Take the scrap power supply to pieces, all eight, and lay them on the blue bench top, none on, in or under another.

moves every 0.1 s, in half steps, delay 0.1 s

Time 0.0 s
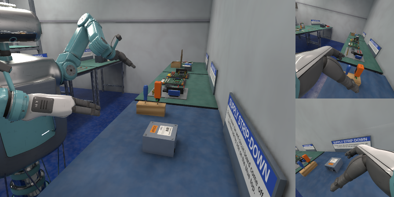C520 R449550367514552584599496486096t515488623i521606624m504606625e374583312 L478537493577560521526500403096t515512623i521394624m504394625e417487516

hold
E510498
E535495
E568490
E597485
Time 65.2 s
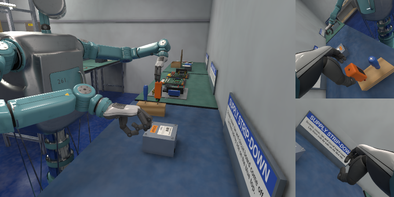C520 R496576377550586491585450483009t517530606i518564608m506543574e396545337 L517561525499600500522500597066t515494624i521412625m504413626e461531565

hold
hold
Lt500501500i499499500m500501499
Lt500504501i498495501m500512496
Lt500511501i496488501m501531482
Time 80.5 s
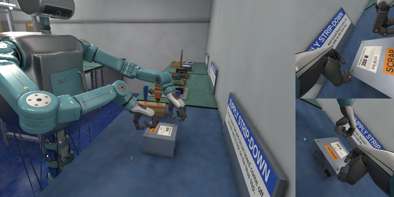C520 R500598421509600500600491504009t517530606i518565607m506543574e425552362 L537598445506600493437509577009t518470606i518436608m506456574e472550521

R498524501500512500500 L500524500500512500500
R498518501 L499516498
R500512500 L500512500
L500504500500500500500
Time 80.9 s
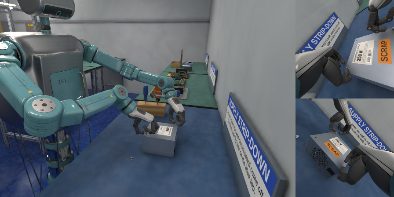C520 R500604421509600499599491492009t517530606i518565607m506543574e425555366 L536604445505600492447509584009t518470606i518436608m506456574e471552519

hold
hold
Rt500505500i500495500 Lt500495500i500505500
L501500502
Li500505500
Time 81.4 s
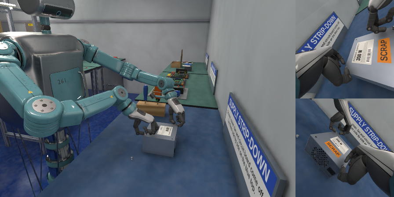C520 R500604421509600499599491492008t517530607i518564607m506543574e425556366 L536604445505600492447509584008t518469606i518437608m507456574e471552519

Rt500499500i500495500 Li501505500
Rt500497500 Lt500503500i501505500
Ri500495500 Li501505500
Ri500495500 Li500505500
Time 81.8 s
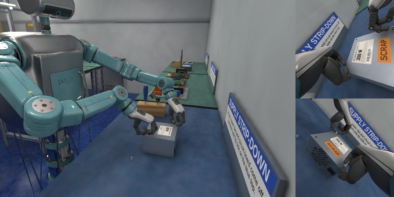C520 R500604421509600499599491492003t517532607i518558608m506543574e425556366 L536604445505600492447509584001t518466606i519444608m507456574e471552519

Ri500495500 Lt500499500i500501499
Rt500501500i500499500 Lt500497499i500501498m500500498
Rt500504499i500499499m500500499 Lt500496499m500500497
Ri500499499m500500497
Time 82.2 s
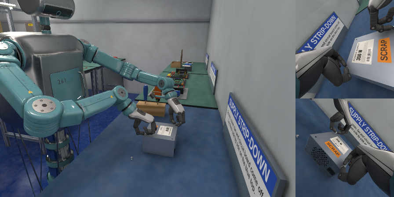C520 R500604421509600499599491492003t517531607i519553608m506543574e425556366 L536604445505600492447509584001t517467606i519447607m507456574e471552519

Lt500499500i500501500m500500497
R500500500500496500500i500498499m500500497 L500500500500496500500i500502500m500500497
R500500500500490500500t501502499m500500497 L500500500500488500500
R501502502500482500500 L500500500500482500500t500499500i500503499e501498510
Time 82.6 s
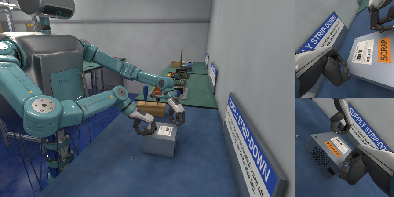C520 R500604421509600499599491493000t517534606i519553607m506543571e425556365 L536604445505600492446509583000t517465606i519446607m507456570e471552519

R503502501500476500500 L501502502500476500500
R503502501500472500500m500500499e497482482 L501502502500472500500
R503502501500472500500 L500502500500472500500
R501502502500474500500 L500502500500474500500
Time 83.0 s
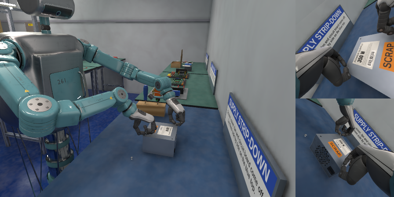C520 R500604421509600500599491509000t517534606i519553607m507543569e424553362 L536604445506600493432509573000t517465606i519447608m507456568e471552521

R501502502500478500500 L500502500500478500500
R501502502500482500500 L501502502500482500500
R503502501501486502500 L500502500500488500500
R502502499501492502500 L500502500500492500500
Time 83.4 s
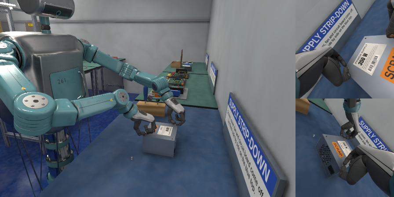C520 R500604421509600502596491526000t518535606i519553607m507543569e423551360 L536604445507600494421509561000t517465606i519447608m507456568e470554521

R500502500500496500500
hold
hold
R501500502 L500500500
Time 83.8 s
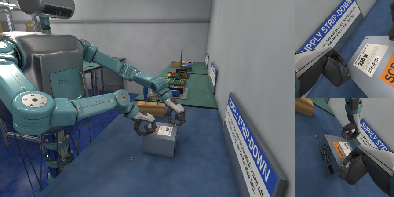C520 R500604421509600503595491530000t518535606i519553607m507543569e423550359 L536604445507600495419509558000t517465606i519447608m507456568e470554521

R501498502 L500498500
R501494502 L500496500
R500490500 L500490500
R500486500 L500486500
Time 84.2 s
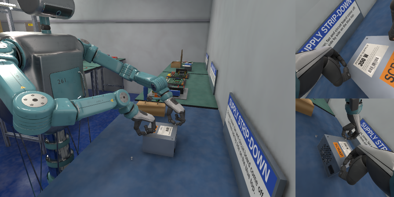C520 R500604422508600503595491530000t518535606i519553608m507543569e423550359 L536603445507600495419509558000t517465606i519447608m507456568e470554521

R499484498 L501482502
R495484491 L497482509
R490484480500502500500 L493482519500498500500
R479486465500508500500 L486486536501490502500
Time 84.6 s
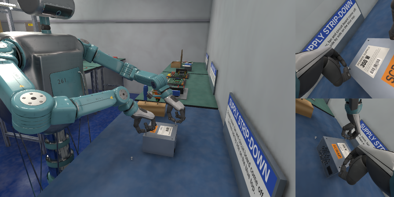C520 R499601421509600502595491530000t518535606i519553608m507543569e423549358 L536600446508600495419509558000t517466606i519447608m507456568e471553522

R469486449500514500500 L480492550501482502500
R461494435500522500500 L477512560500478500500
R455502430500530500500e453498456 L477536560500476500500
R458518432500532500500 L480558550501482502500e478524538
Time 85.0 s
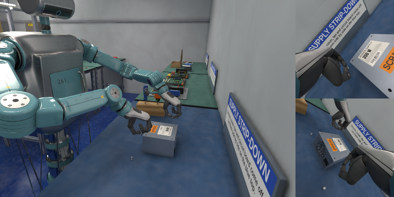C520 R493598411509600502598491520000t518535606i519553608m507543569e416548350 L532599456508600495413509549000t517466606i519447608m507456568e469555532

R462534439501528502500 L485570538501488502500e479522526
R470554451501522502500 L487574531500492500500
R475568460498516501500 L488574529500494500500
R479576467498512501500 L492562521502496499500
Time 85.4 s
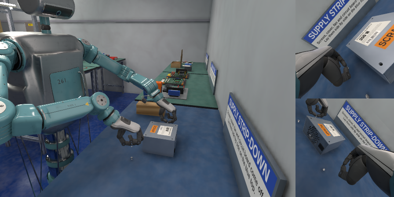C520 R485605398509600500600491499000t518535606i519553608m507543568e406550344 L529613465508600496408508539000t517466606i519447608m507456568e464560538

R482574470500510500500 L495544512
R488562481500508500500 L497528503
R493546490 L500518500
R497530497 L500510500
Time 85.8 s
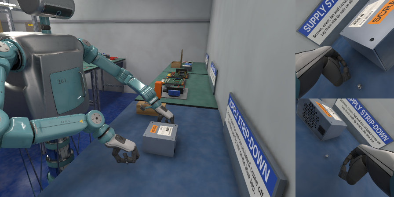C520 R481621391509600499599491491000t518535606i519553608m507543568e400557345 L527623468508600497408508538000t517466606i519447608m507456568e460565538

R500520500t499501499i501497499
hold
hold
hold
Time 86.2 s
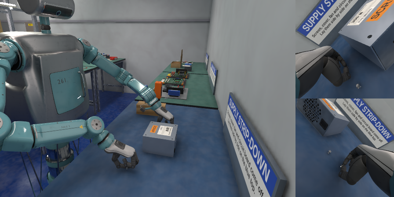C520 R481624391509600499599491491000t518535606i519553608m507543568e400559346 L527624468508600497408509538000t517466606i519447608m507456568e460565538

R499502498i500499500 Li500501500
Rt501500500i499500500 Lt500500501i500500501
Rt500499500i500501500 Lt500501500i500499500
Rt500498500i500502500 Lt500502500i500498500
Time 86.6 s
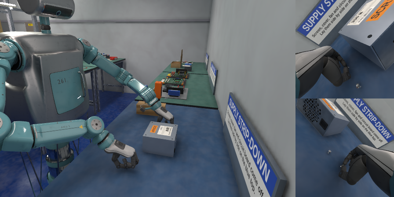C520 R481624391509600499599491491000t517535606i519553608m507543568e400558346 L527624468508600497408508538000t517466607i519447608m507456568e460565538

Rt500497500i500503500 Lt500503500i500497500
Rt500496500i499506500m500500501 Lt500506501i499491500m500500502
Rt500495501i499509500m500500503 Lt500505500i499491500m500501503
Rt500497500m500500504 Lt500501500m500500504
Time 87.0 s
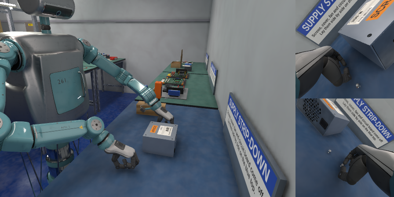C520 R481625391509600499599491491003t518532606i519557608m507543569e400559346 L527624468508600497408508538004t517469607i519443608m507456569e460565538

Rt500499500i499505500m500500504 Lm500500504
Rt500501500
R501488502m500500502 L500488500
R501466504 L499466498
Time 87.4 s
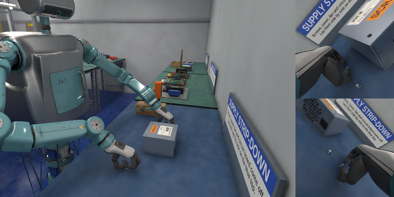C520 R481624391509600499599491491010t517529606i518564608m507543573e400559346 L527624468508600497408508538009t517470607i518436608m507457573e460565538

R507450508507506502500e512476490 L496448495494494506500
R516446516521516506500 L490444488486486515500
R520450523533524511500 L488448487478478524500
R522456523542530512500 L488456489470470530500e506488505
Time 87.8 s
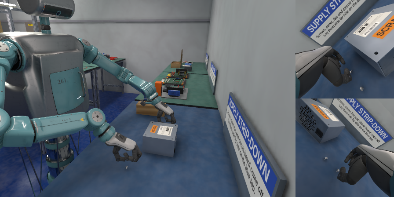C520 R483616393507600505599494486009t517530606i518564608m507543574e402555344 L526615467503600492406506533009t517470607i518436608m507457574e462562540

R522458523546534513500 L488460489466466534500e504492505
R523458526547536515500 L488462489465466536500
R524458530547536515500 L486460488465466536500
R526458530547536515500 L483458486467466535500
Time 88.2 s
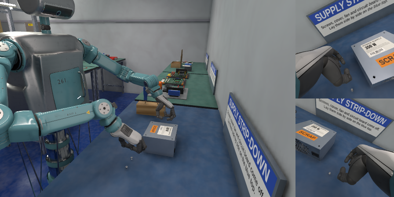C520 R487606400502593536592512463009t517530606i518565608m507543574e405554346 L523606463485593468401487511009t517470607i518436608m507457574e462561541

R522458531547534515500 L481458485467466535500
R522458531548534514500 L480458483465466534500
R522460531548536514500 L481460485465466534500
R522460531546536513500e510506512 L481460485465466536500
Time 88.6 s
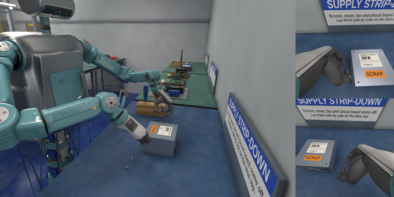C520 R492596407506576565578537449009t517530606i518565608m507543574e408555348 L518596459474576440408463492009t517470607i518436608m507457574e461562542

R523460533546536513500 L480460483465466536500
R523458533547536515500 L480460483466466534500
R519460534547534515500 L478462484467466535500
R520460536548534512500 L478460484465466536500e483516507
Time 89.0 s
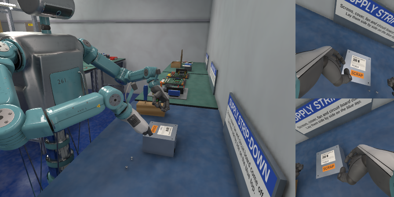C520 R498586415520551584558563448009t517530606i518565608m507543574e410557352 L514586454476551417424437483009t517470607i518436608m507457574e458565542

R518466532542532512500 L480464483468470531500
R514474525533524511500 L484472488476478524500
R509482516521516506500 L489482493486486515500
R504492507 L496492495494494506500
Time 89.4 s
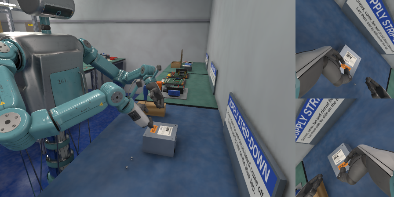C520 R502578422537525590540582460009t517530606i518565608m507543574e412562356 L510577451487525404445418485009t517470607i518436608m507457574e454569543

hold
hold
L500502500500500500500
Lt504498501i499496502m499500501
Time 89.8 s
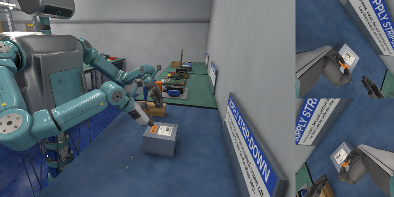C520 R503577423538524589539583461009t517530606i518565608m507543574e412562356 L510577450488523403447416486009t517470607i518436608m507457574e454569543

Lt525486502i498480509m499501515
Lt542469495i500454509m497472546
Lt544452482i505434493m497419545
Lt524445469i507441481m499397517
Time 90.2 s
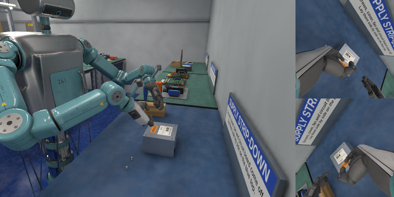C520 R503577423538524589539583461009t517530606i518565608m507543574e412562356 L510577450488523403447416486011t549453608i516405619m505449606e454570543

Lt499452469i509465480m501419488
Lt487469478i506487489
Lt490486491i504496495m501489491
Lt495495497m500492492
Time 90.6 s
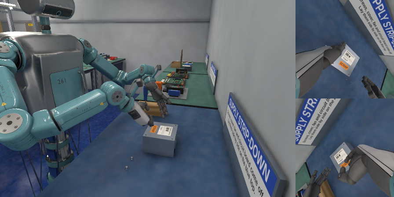C520 R503577423538524589539583461009t517530606i518565608m507543574e412562356 L510577450488523403447416486028t559399575i526358598m505353609e454570543

Rt504502501i500502501m500500501 Lt497499501i501499499
Rt524514502i498519509m499501514
Rt542531495i500551507m497529546 Lt499500501
Rt544548482i505567494m497582545
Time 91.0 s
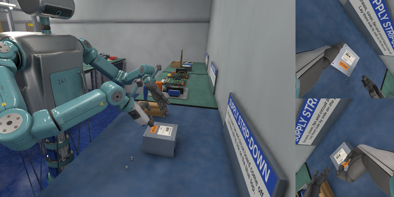C520 R503577423538524589539583461008t530536609i516575614m506543582e412562356 L510577450488523403447416486030t555396575i527356597m505347602e454570543

Rt524556470i507558481m499602517
Rt501548469i509531481m501580488
Rt490530479i506512489 Lt501500500
Rt487514491i504504495m500511491
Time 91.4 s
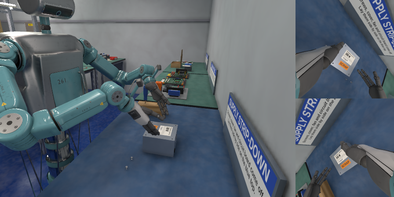C520 R503577423538524589539583461031t566596579i524640600m504643612e412562356 L510577450488523403447416486030t556396575i527356597m505346602e454570543

Rm500508492
R500508500t496501501i501501499 L500506500
R499522504 L497520499t498499500
R500540508 L494540494
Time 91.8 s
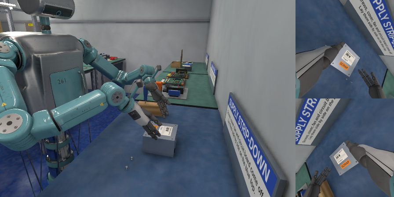C520 R502579423538524589539583461030t556603575i527643596m504653602e411563357 L510579450488524403447416486030t557397575i527356597m505346602e454570543

R502556512t500501500 L493558490
R503556516 L493556485t500500499
R505540522 L493540479t501500500
R506522527t500500499 L492522473502498499500t500500499
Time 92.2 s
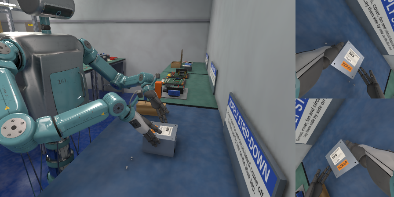C520 R503589426538524589539583461030t556604575i527643597m504653602e410566359 L509589448488523403447416486029t555396574i527356597m505346602e451573542

R507508529e513502515 L491508471t500500501
R508502525 L492500473t499500500
R505500524502498499500m500498503 L493500477
R505500522i500499502m500496505 L494500481
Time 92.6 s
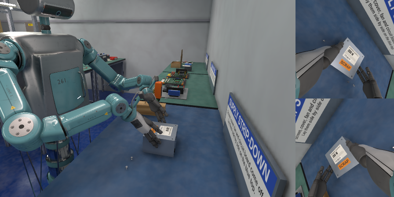C520 R504591430539526588538583459033t556604574i527646593m504658597e413567363 L507591443491526404446417483033t555396574i527354593m505343597e451575538

Ri500498503m500496506 L495500485
Lm499506507
Ri499495507m500494508 Li499504505m499507508
Ri499494507m499493509 Li499505506
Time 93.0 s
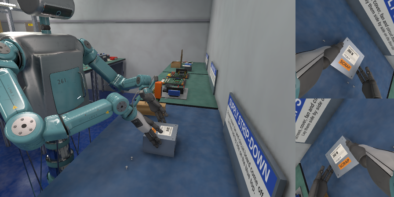C520 R505591431539527588538582458034t556604574i527647592m505658596e413567364 L507591442491527404446418481033t555396574i527353593m505342596e451575537

R500490513i499493508m499492509 L495492489
R500476513i499493508m499492509 L495476489492506502500i499506507
R500452515i500494507m500492509 L494452487i500507508m500507509
R500430515i500493508m500490510 L492430488i500508509m500508509
R498418515m501490511 L492418488m501509510
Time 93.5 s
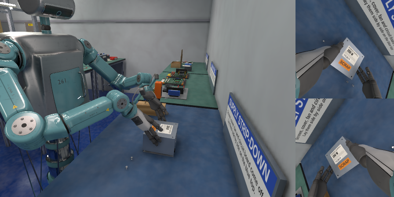C520 R505587430540527588537583458033t556604574i526646594m503657597e414566363 L508586442491527404446418482033t555396574i526354593m503343597e452574537

R498414515i501492509 L494416487i501509510m501510512
R501420510i501492509m501491510e518470492 L493422479m501509511
R499432498i501492509m501490510e513472488 L492434469i501509510m501510511
R500452473i500492509m501490511e495480478 L492452442m501511512
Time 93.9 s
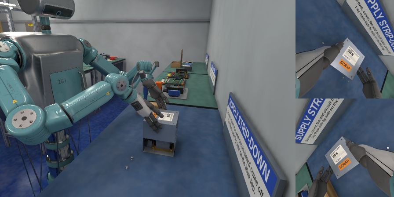C520 R505569430540527588537582457032t556604574i527645595m504656598e419558360 L508569442492528404447418481032t555396574i527355595m504344598e459567534

R499476444i500491509e480488469 L492476413i500510510m501511512
R500490425m501488513 L491490392m501512513
R500494418m500489512 L491496385m501513513
R500494420m500488512 L491494385m501512512e509486415
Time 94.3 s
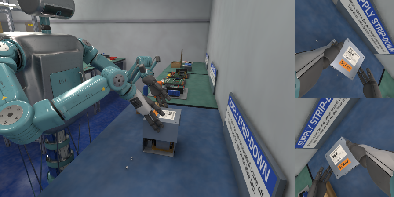C520 R505565413540528587537582457031t556604574i527644596m505655600e413555352 L508565427492528404447418480030t555396574i527357597m504345601e463565519

R501496422i500492509m500488513 L489494386e505482417
R501496422m500487513 L491494383m500512511e500482414
R501496422m500487513 L489494384m500512512e495478411
R501500424m500486514 L490498386e492474414
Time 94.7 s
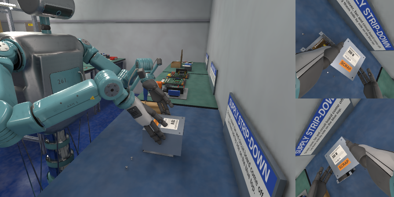C520 R505565393540528587537582457031t556604574i527644597m504655600e407552346 L509566406492529405446418480029t555396574i527357597m504346601e465560502

R502510426i500492508 L488508388e498464425
R501532443i500493507 L487530404m501512512e500466446
R503556468m500486514 L489552430e496480468
R503574495i500492507 L488568455e495498483
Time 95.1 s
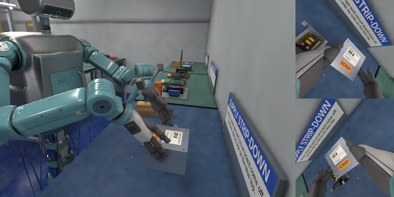C520 R505569376540528587537582457030t556604574i527643597m504654601e404551344 L509569390492529405446418480030t555396574i527357597m504346601e465553492

R502582512m500486514 L489576472m501513512e494508494
R502574520i500493507 L488570481i501508508e495508497
R503558522i500492508m500486514 L488552483e495506497
R503538524 L486532483e494504495
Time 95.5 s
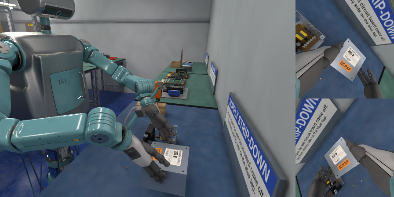C520 R505585372540528587537582457030t556604574i527642598m504654601e403557346 L509586386492529405446418480029t555396574i527357597m505346601e465553491

R503522524i500493507 L486518483e496502493
R503508522m500487512 L486504481i500507508e496500495
R503502522m501486513 L486496481m500513513
R503498524m501487512 Li499506507m499513513
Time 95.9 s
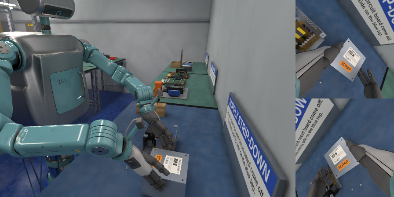C520 R505592372540528587537582456029t556604574i527642598m504653602e403559347 L509592386492529405446418480029t555396574i528358598m506347602e465552491

Rm501486512
Li498507507
Rm500487512 Li498506506m498513512
R502494520i500494507m500486513 L486494488
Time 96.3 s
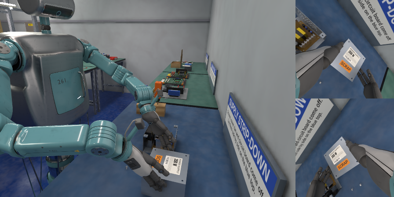C520 R505592372540528587537582456029t556604574i527642598m504653602e403559347 L509592386492529405446419480029t555396574i527358599m505347602e465552491

R500494513 L488494495i498507506
R498492501i500495506 L491492505i499505505m499512511
R494492487i500495505m501487512 L495492516m500510510
R492478480i500498502m501490509 L499476523i500503502m500509509
